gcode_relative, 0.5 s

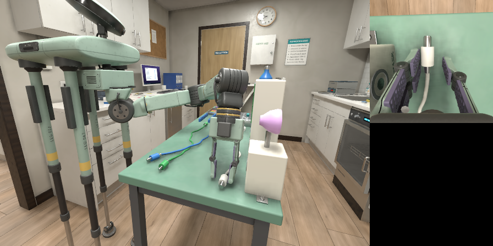R 732 -203 904, 0 -26 -97, -100 2 -1, 36. Base. Camera 796 -627 1154, -37 89 -26, 93 38 0

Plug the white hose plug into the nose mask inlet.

G91 G1 X-1.4 Y0.1 Z-0.3 A0.0 B0.6 C0.0 S0.0
